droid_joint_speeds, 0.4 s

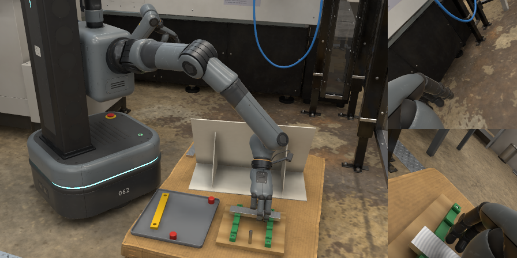R joints 58 103 -121 72 -87 54 -57, 202 -728 196, -2 1 -100, -75 -66 0, 40, tips 17 18 124, 26 75 125, 6 74 125, -13 40 63. L joints 28 22 -7 124 18 -111 25, 553 221 457, 0 0 -100, -100 0 0, 96, tips 17 13 122, 29 -106 123, 6 -107 125, -18 -107 121. Torso joints 57. Base. Camera -659 -1403 1000, 58 69 -43, 77 -64 1

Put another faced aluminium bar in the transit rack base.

[0.01, 0.01, 0.01, 0.01, -0.01, 0.01, 0.01, 0.59, 0.000, 0.003, 0.000, -0.001, -0.003, -0.001, 0.000, 0.000, 0.000, 0.001, 0.000, 0.005, 0.00, 0.00, 0.00, 0.00, 0.00, 0.00, 0.00, 0.00, 0.000, 0.000, 0.000, 0.000, 0.000, 0.000, 0.000, 0.000, 0.000, 0.000, 0.000, 0.000, 0.000, 0.000, 0.000, 0.000]
